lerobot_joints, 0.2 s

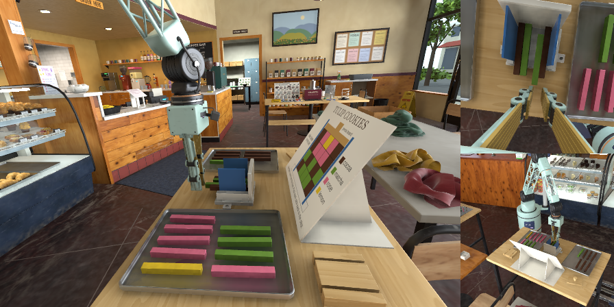R joints -24 32 115 -1 33 58, 651 270 56, 1 -1 -100, -56 -83 0, 21. Torso joints 58. Base. Camera 489 -356 367, 38 86 -33, 90 -42 -5
{"j1.pos": -23.7, "j2.pos": 31.8, "j3.pos": 115.1, "j4.pos": -0.8, "j5.pos": 32.8, "j6.pos": 58.4, "grip.pos": 12, "t1.pos": 58.0, "forward.pos": 0.0, "left.pos": 0.0, "turn_left.pos": 0.0}

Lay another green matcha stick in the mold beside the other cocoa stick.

{"j1.pos": -22.3, "j2.pos": 32.4, "j3.pos": 113.9, "j4.pos": -0.3, "j5.pos": 33.7, "j6.pos": 56.4, "grip.pos": 12, "t1.pos": 58.0, "forward.pos": 0.0, "left.pos": 0.1, "turn_left.pos": 0.0}
